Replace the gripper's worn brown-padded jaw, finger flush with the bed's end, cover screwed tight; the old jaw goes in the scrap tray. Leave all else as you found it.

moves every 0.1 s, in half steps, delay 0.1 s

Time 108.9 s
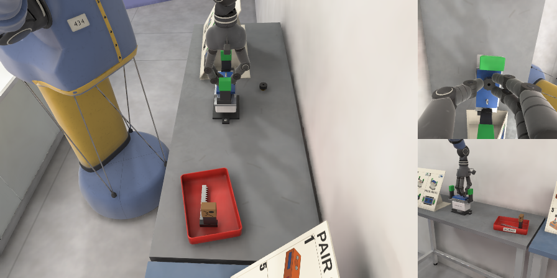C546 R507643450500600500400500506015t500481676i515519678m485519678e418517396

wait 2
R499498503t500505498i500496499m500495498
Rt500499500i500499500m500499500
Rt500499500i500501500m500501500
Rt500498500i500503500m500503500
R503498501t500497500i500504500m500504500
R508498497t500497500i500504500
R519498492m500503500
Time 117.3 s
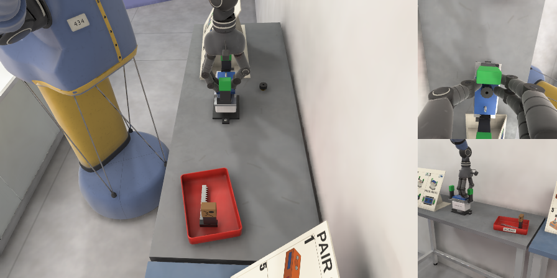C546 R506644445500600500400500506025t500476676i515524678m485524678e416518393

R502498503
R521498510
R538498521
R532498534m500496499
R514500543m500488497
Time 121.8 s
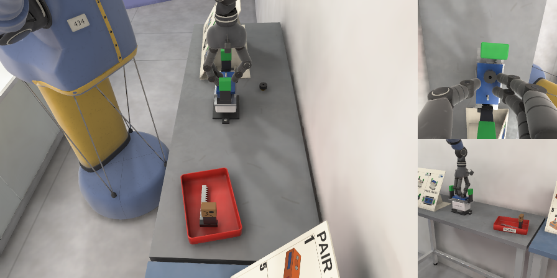C546 R507644454500600499400500506026t500475676i515526678m485521677e421518398

R473498470i500499500
R490500459
R507500460t500509498i500502501m500501500
R520500472499500503500t500512498m500501500
R518498495498488501500t500509498
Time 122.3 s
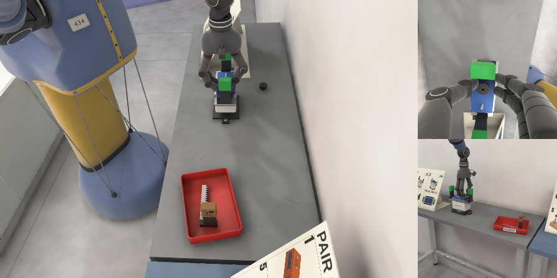C546 R504644446500600500400500506028t500473677i515523678m485523678e415519392

R511498512498474501500t500501500
R503496519500468500500t500498500e508490516
R503498519499468498500
R503498515499470498500
R502498513500474500500
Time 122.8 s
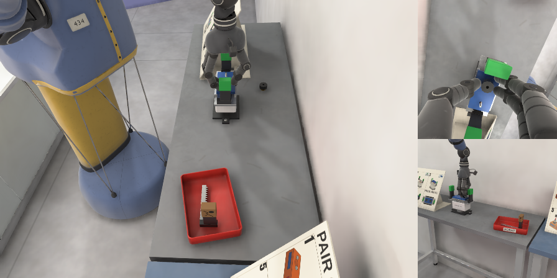C546 R507644449500600499402500481026t500475676i515524678m485524678e418516396

R501498509500486500500
hold
hold
R499498503500500500500t500503500i500495500m500496500
Rt500504500m500495500
Rt500504500i500494500m500495500
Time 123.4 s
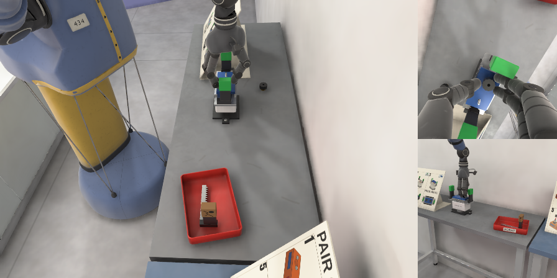C546 R507644450500600500404500472023t500476676i515521678m485522678e418516398

Rt500504501i500494500m500499500
Rt500504501i500499500
Rt500511495i500491496m500490496
Rt500520490i500483492m500481493
Rt500522489i500481492m500480492
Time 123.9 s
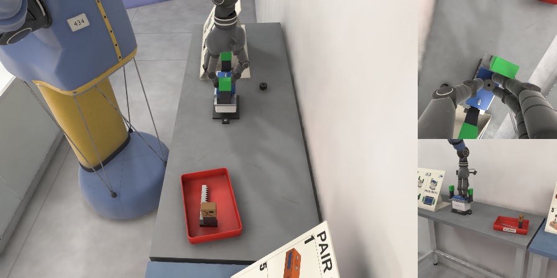C546 R507644450500600500404500472016t500481676i515518678m485520678e418516398

R499496503500502500500i500482493m500480493
R499496503500512500500t500522490
R499496503500522500500
R499496503500528500500m500480492
R499496503499532498500
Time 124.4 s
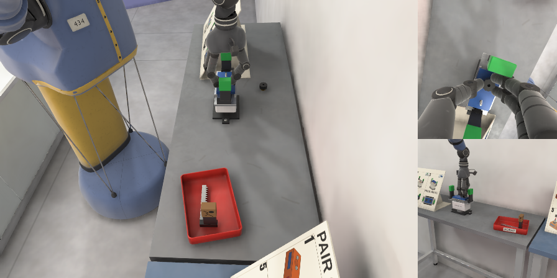C546 R507645450500600500401500483014t500481676i515516677m485519678e419517397

R499496503499532498500
R499496503500532500500e502508496
R499496503500534500500
R499496503500534500500t500523489i500482493m500479492
R499496503500534500500t500525488i500481492m500477491
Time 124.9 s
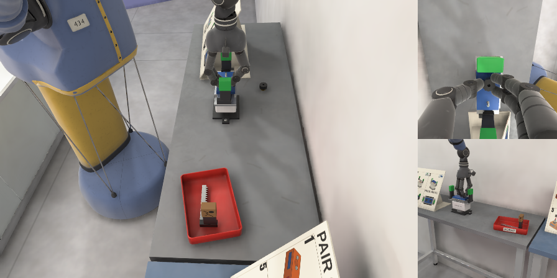C546 R507645449500600500401500515014t500481676i515516677m485519678e419519395

R499496503500536500500t500528485i500478490m500475489
R499496503499538498500
R499496503499534498500t500529484i500478490m500474488
R501494504498520501500t500530484i500477490m500473488
hold
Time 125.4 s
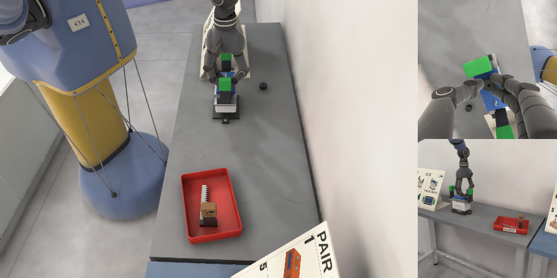C546 R507645449500600500411500545013t500482676i515515677m485519678e419523392

hold
R499498503
hold
hold
hold
R499498503
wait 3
Rt500529485i500479491m500474489
Rt500515494i500489496m500487496
Rt500499500i500500501m500500501
Rt500498500i500501500m500501500
Rt500498500i500502500m500503500
Rt500497499i500503499m500503499
Ri500503499m500503499
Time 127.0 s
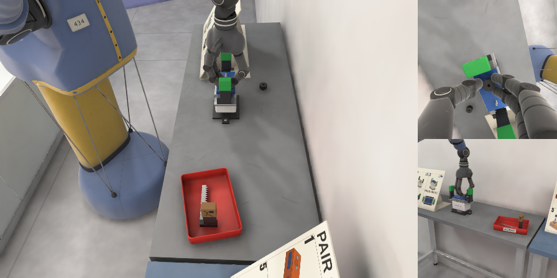C546 R507645449499600500411500546018t500479676i515517678m485522678e420523393

Rt500499500i500503500
Rm500501500
R501496504500488500500i500502500m500499500
R501494504500466500500i500501500m500499500
R501494504500446500500i500499500
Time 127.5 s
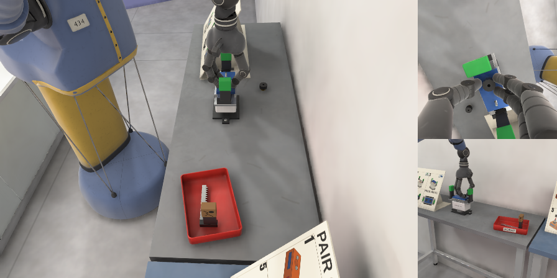C546 R507645449499600500410500543023t500477676i515521677m485524678e420522393

R501496504500430500500i500499500e496482512
R499498506500426500500i500502500
R499498506500428500500i500502500
R499498503500448500500
R499498503500478500500t500499500i500501500
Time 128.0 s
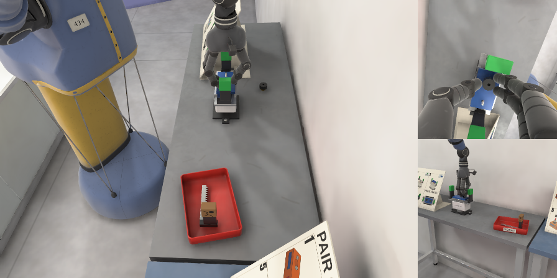C546 R507644450500600499401500488023t500477676i515522677m485523677e419518397

Rt500498501m500501501
Ri500501501
Rt500499501
Rt500505500i500496500m500495500
Ri500495500m500494500
Rt500505500i500495500m500494500
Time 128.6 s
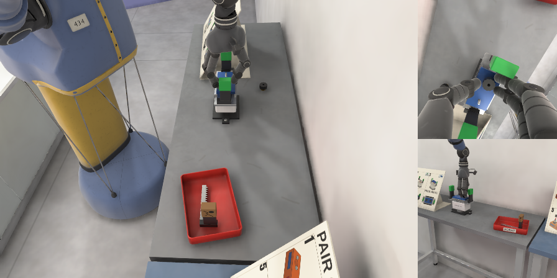C546 R507644450500600500404500472024t500476677i515523678m485523678e419517397

Rt500500499i500495500m500499500
Rt500500499i500494500m500500499
Rt500509497i500494498m500492497
Rt500521492i500487494m500482494
Rt500525489i500483492m500479492
R499498503500506500500
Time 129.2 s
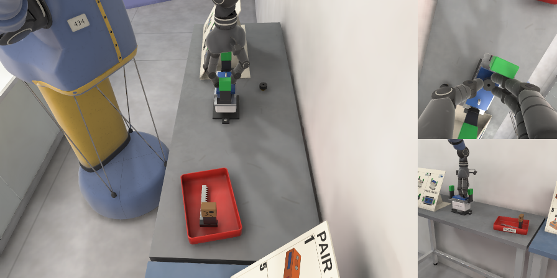C546 R507644450500600500404500472015t500481676i515517678m485519678e419517397

R499496503500518500500t500525488i500482492m500479491e499504496
R499496503500526500500t500528486i500480491m500476490
R499496503499530498500t500523490i500484493m500480492
R499496503499532498500t500524489i500483493m500479492
R499496503500532500500t500527487i500481491m500476490
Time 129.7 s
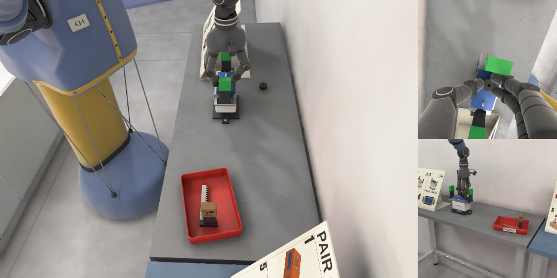C546 R507644449500600500400500493013t500482676i515516677m485519678e419518396

R499496503500534500500t500530484i500478490m500473488
R499496503500536500500t500531483i500477489m500472487
R499496503500530500500e502506496
R499496503500520500500
R501496504499514498500
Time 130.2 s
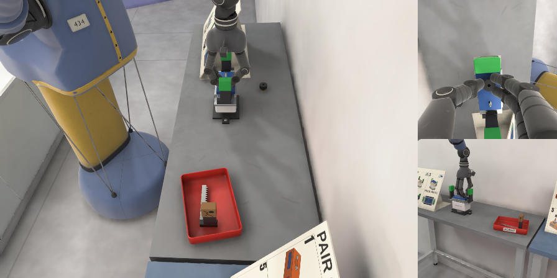C546 R507644449500600500402500522013t500482675i515515677m485519678e419521394

R501496504499512498500
R501496504500512500500
R501496504500514500500
R499498503500498500500
hold
